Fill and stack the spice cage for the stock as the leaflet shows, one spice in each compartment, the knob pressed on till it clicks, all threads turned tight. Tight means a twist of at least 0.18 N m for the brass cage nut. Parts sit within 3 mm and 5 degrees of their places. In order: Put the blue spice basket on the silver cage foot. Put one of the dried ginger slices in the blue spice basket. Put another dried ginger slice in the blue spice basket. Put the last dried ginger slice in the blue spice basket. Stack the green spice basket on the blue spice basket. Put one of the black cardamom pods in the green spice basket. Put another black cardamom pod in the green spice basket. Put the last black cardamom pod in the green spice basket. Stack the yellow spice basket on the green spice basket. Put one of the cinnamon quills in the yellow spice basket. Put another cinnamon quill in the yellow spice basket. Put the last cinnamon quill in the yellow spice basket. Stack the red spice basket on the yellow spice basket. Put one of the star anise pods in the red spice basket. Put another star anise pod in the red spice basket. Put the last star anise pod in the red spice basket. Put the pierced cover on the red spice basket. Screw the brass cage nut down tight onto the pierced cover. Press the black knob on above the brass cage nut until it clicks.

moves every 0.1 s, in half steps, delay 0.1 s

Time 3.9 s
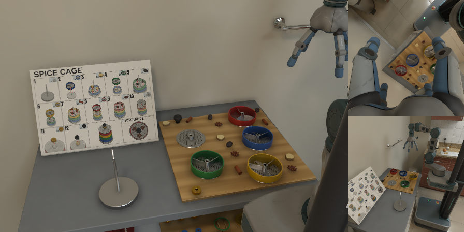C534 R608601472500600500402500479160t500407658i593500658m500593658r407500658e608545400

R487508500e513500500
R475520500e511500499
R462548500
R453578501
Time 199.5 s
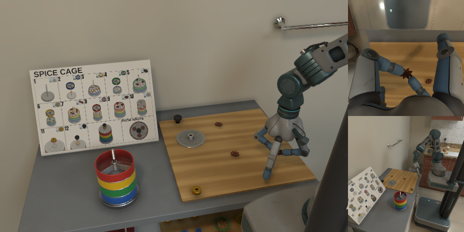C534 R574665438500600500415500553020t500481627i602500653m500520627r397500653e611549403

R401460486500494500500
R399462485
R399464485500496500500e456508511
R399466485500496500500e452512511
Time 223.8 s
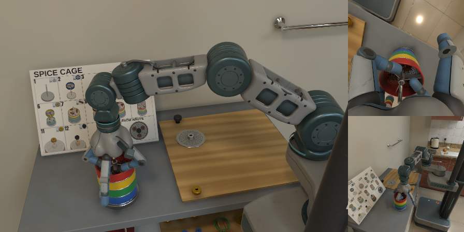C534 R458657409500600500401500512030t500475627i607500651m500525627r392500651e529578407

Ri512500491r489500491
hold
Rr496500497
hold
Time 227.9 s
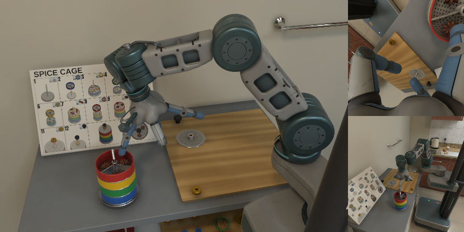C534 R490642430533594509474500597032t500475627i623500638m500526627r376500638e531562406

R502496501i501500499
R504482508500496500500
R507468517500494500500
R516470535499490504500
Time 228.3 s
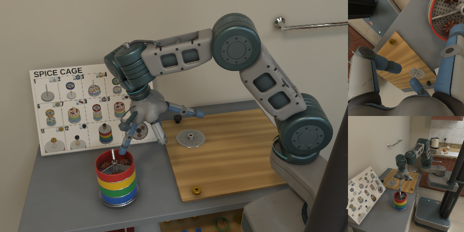C534 R491640431533594509472500596032t500475627i624500638m500526627r376500638e530559405

R524484554497486509500
R533500570494486519500
R535510573490486528500
R537518573487486534500e614484561
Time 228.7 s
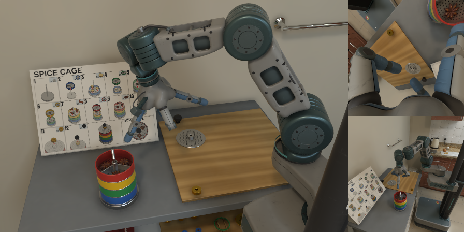C534 R495638443523597509463500593032t500475627i624500638m500526627r376500638e547557414

R539526578484486535500
R538536582484484528500
R540544587490484518500
R539550587495484509500
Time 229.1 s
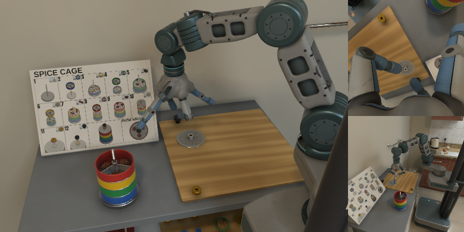C534 R503644460502600501453500588032t500475627i624500638m500526627r376500638e561557426

R534558581499484504500
R532562574500486500500
R528568566500486500500
R521568551502488501500
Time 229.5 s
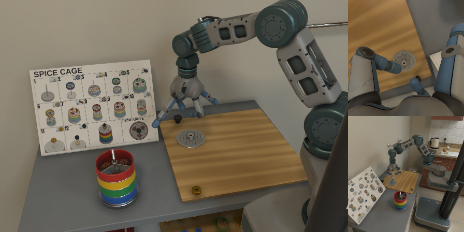C534 R509655475500600499444501583032t500475627i624500638m500526627r376500638e561561433

R513558530502492501500
R508542513502496501500
R503522505502498501500
hold
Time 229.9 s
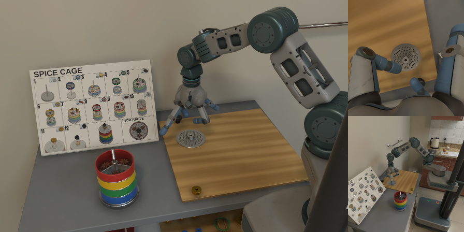C534 R513668482500600500438500579032t500475627i624500638m500526627r376500638e559568440

hold
hold
Rt500499502i499500500m500501502r501500500
Rt500488516i493500506m500511516r507500506
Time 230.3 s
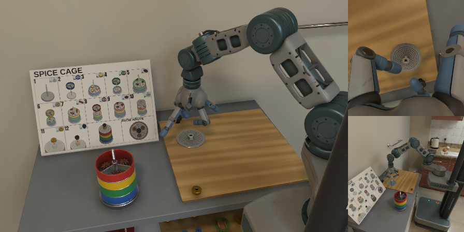C534 R513668482500600500438500579032t500475627i624500638m500526627r376500638e559568440

Rt500469528i483500512m500535529r517500512
Rt500448527i475500516m500556527r525500516
Rt500450513i476500514m500551515r524500514
hold
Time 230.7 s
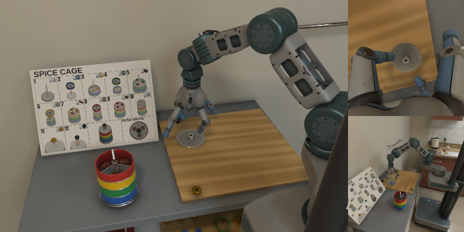C534 R513668482500600500438500579096t500442656i609500649m500557656r391500649e559568440

Rt500484498m500517498
hold
hold
R501516498t500510499i490500500m500491499r510500500
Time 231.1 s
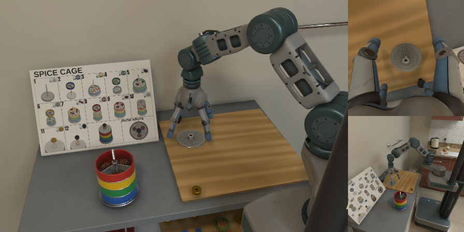C534 R513668482500600500438500579160t500407658i594500657m500591658r406500657e559568440

R501532498500498500500t500512500i488500500m500489500r512500500
R500540500t500511500i489500500m500489500r511500500
R500540500t500511500i489500500m500489500r511500500
R500534500t500511500i489500500m500490500r511500500
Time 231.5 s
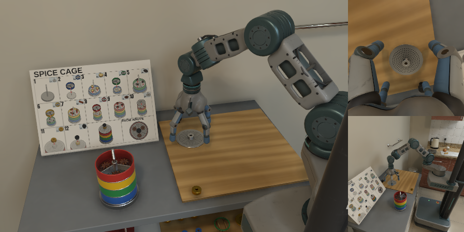C534 R513674482500600500438500578144t500418658i583500658m500582658r417500658e558570441

R500526500t500510499i489500499m500490499r511500499
R501516498t500511500i489500500m500490500r510500500
Rt500512500i489500500m500489500r511500500
Rt500512500i488500500m500488500r512500500
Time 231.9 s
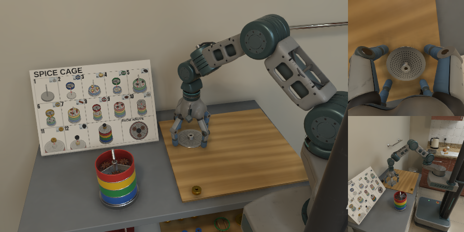C534 R513680482500600500438500578118t500432657i570500657m500570658r430500658e556572442

Rt500512500i489500500m500489500r511500500
Rt500505500i495500500m500496500r504500500
Rt500505500i495500500m500495500r505500500
Rt500505500i495500500m500495500r505500500
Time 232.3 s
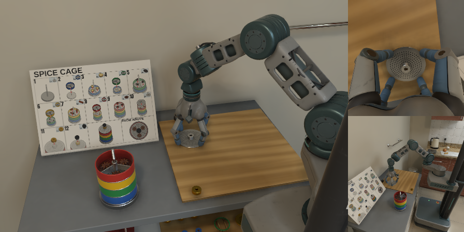C534 R513680482500600500438500578092t500446658i558500658m500558658r442500658e556572442

Rt500505500i495500500
Rt500505500i495500500m500495500r505500500
Rt500500499i495500500m500495500r505500500
Rt500499500i495500500m500499500r505500500
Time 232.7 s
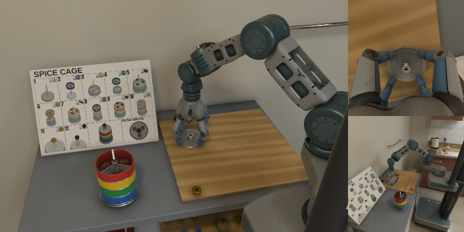C534 R513680482500600500438500578083t500451658i552500658m500553658r448500658e556572442

Ri495500500r501500500
Rt500502500i497500499m500497499r503500499
Rt500505499i493500498m500492498r507500498
R501500503t500506499i492500499m500491499r508500499
Rt500506499i492500499m500491499r509500499
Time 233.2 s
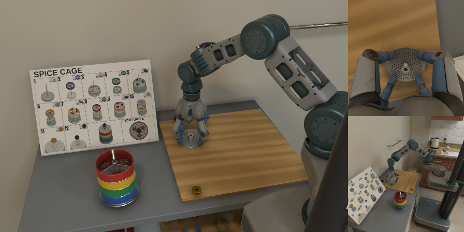C534 R513680482500600500438500578078t500453657i547500657m500549657r452500657e556572442

Rt500507499i491500499m500491499r509500499
Rt500503501i497500501m500497501r503500501
Rt500502501i498500501m500497501r502500501
Rt500503501i498500501m500498501r502500501
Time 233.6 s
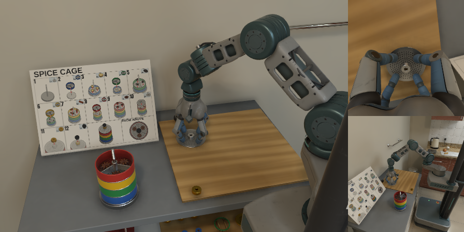C534 R513679482500600500438500578061t500460657i538500657m500540657r461500657e556572442

Rt500504500i496500500m500496500r504500500
Rt500505500i496500500m500496500r504500500
Rt500505500i496500500m500496500r504500500
Rt500504500i496500500m500496500r504500500
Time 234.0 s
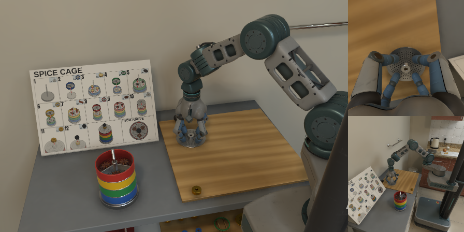C534 R513679482500600500438500578052t500465657i534500657m500536657r465500657e556572442

Rt500504500i496500500m500496500r504500500
Rt500504500i496500500m500496500r504500500
Rt500504500i496500500m500496500r504500500
Rt500504500i496500500m500496500r504500500
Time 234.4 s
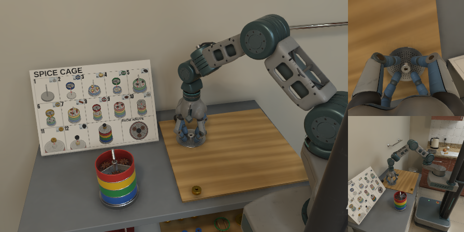C534 R513679482500600500438500578042t500470657i529500657m500531657r470500657e556572442

Rt500504500i496500500m500496500r504500500
Rt500504500i496500500m500496500r504500500
Rt500504500i496500500m500496500r504500500
Rt500504500i496500500m500496500r504500500
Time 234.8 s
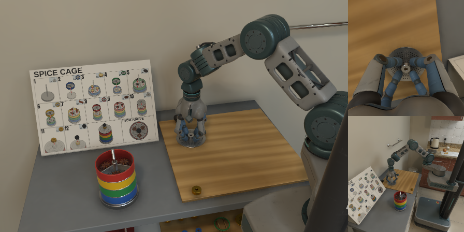C534 R513679482500600500438500578031t500476657i524500657m500526657r475500657e556572442

Rt500504500i496500500m500496500r504500500
Rt500504500i496500500m500496500r504500500
Rt500504500i496500500m500496500r504500500
Rt500504500i496500500m500496500r504500500
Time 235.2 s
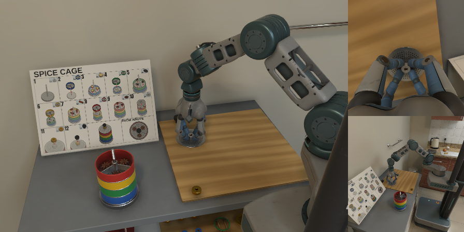C534 R513679482500600500438500578023t500480657i520500657m500522657r479500657e556572442

Rt500505500i496500500m500496500r499500500
Rt500501500i499500500m500499500r501500500
Rt500503498i495500497m500495497r506500497
Rt500506496i491500495m500490495r512500495
Rt500505497i492500496m500492496r509500496
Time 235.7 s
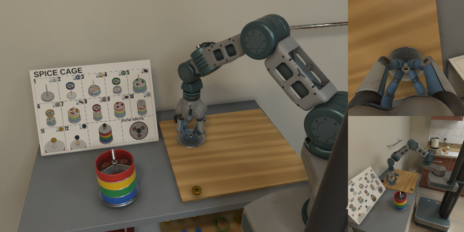C534 R513679482500600500438500578019t500482657i518500657m500520657r480500657e556572442

Ri493500497
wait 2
R497478495e509494492
R491454489
R477434473
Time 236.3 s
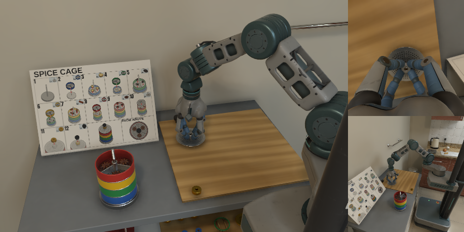C534 R512675481500600500438499578018t500483657i517500657m500520657r480500657e557571441

R462428456
R451428444t500506498i491500496m500491496r510500496
R447432438t500506497i490500495m500489495r511500495
R444438435t500507497i489500495r512500495
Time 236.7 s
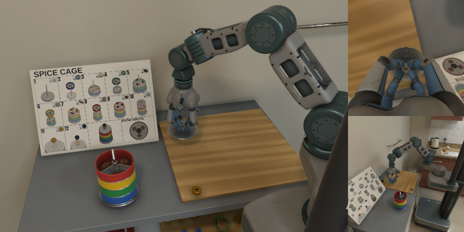C534 R503660470500600501438499578018t500483657i517500657m500519657r481500657e556564432

R441440432
R441444432
R439446431
R439450429
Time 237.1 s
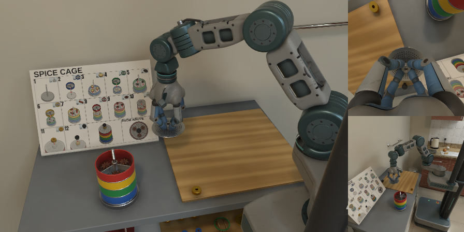C534 R490648455500600501438500578017t500483657i517500657m500519657r481500657e551560425

R437452429
R438454427
R436454426
R436458426
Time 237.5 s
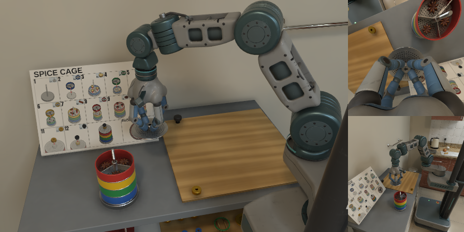C534 R478639442500600500438500578017t500483657i517500657m500519657r481500657e546559419

R436462426
R434468425e451516471
R434476425
R444494435
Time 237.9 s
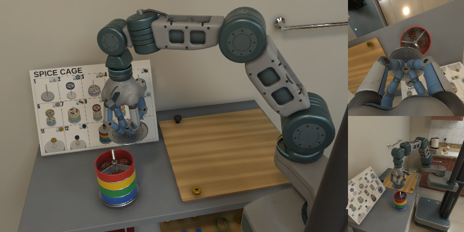C534 R464631426500600500438500578017t500483657i517500657m500519657r481500657e536560412

R456510449
R474524470
R490530486
R497520495
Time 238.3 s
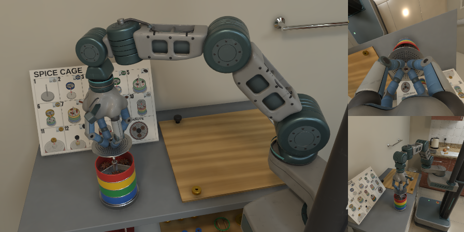C534 R456635416500600500438500578017t500483657i517500657m500519657r481500657e527564407

hold
hold
hold
R501502503
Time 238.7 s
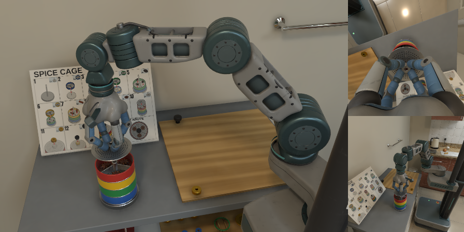C534 R456636416500600500438500578017t500483657i517500657m500519657r481500657e527564407

R501506504
R501508503
R502508501
R502508501
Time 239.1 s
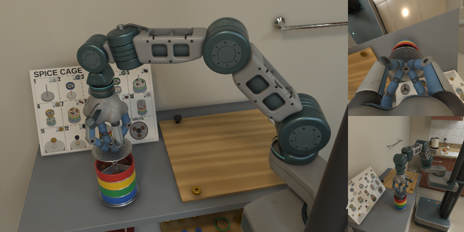C534 R456637416500600500438500578017t500483657i517500657m500519657r481500657e527564408

R500508500
hold
hold
hold
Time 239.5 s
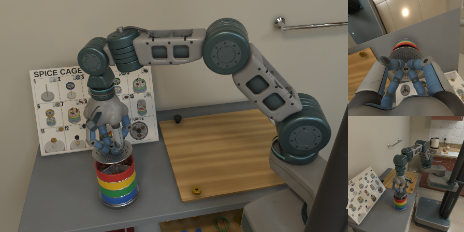C534 R456638416500600500438500578017t500483657i517500657m500519657r481500657e527564408

hold
R500522500
R502544501
R502548501
R500538500
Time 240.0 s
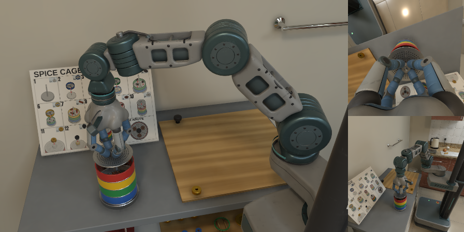C534 R456643416500600500438500578017t500483657i517500657m500519657r481500657e526565408

R500520500
R500506500
hold
hold
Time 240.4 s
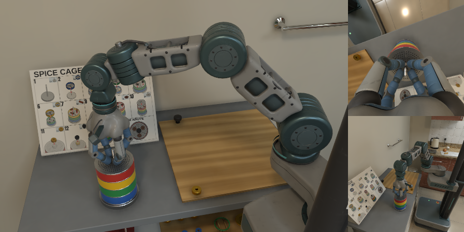C534 R456648416500600500438500578020t500481657i518500657m500520657r480500657e525567408

Rt500503498i495500497m500494497r506500497
Rt500499500i499500500m500499500r499500500
Rt500498500i502500500m500502500r498500500
Rt500496500i504500500m500504500r496500500
R502502501t500493500i508500500m500507500r494500500
Rr493500500
Ri506500500m500505500
Ri504500500m500504500r495500500
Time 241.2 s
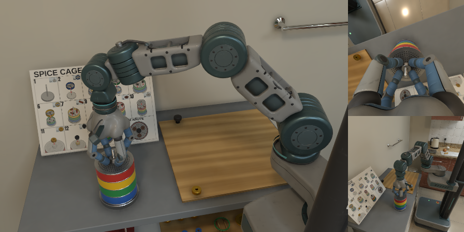C534 R456648416500600500438500578031t500475657i524500657m500525657r475500657e526567408

Rt500499501i503500501m500503501
Rt500498501i501500501r498500501
Rt500501500i499500500m500499500r501500500
Rt500504499i494500498m500493498r507500498
Rt500507497i489500496m500489496r512500496
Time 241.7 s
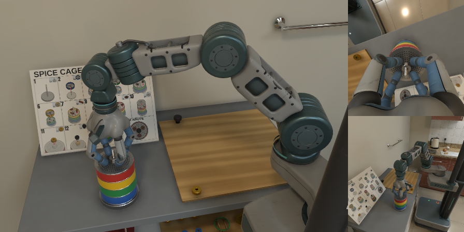C534 R456648416500600500438500578035t500474657i527500657m500528657r471500657e526567408

R500486500t500504498i492500497m500492497r509500497
R500458500500498500500t500495502i504500502m500504502r497500502
R506434500500488500500
R519424500500476500500t500495502
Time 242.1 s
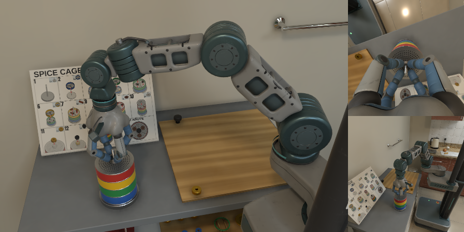C534 R456645416500600500437500578023t500478656i520500655m500521655r479500655e526566408

R540436501500464500500t500488500i514500501m500513501r486500501
R561458499500454500500t500484499i517500500m500516500r483500500
R580486499500448500500t500487500
R595510500501442498500r493500500
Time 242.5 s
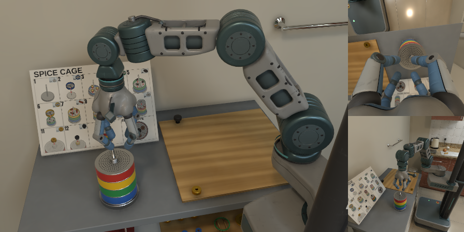C534 R466631416499600500417499556056t500462657i537500658m500537658r462500658e540557408

R601530500499438497500m500503500
R601542500499440497500
R597552499498444499500
R596558498498446499500
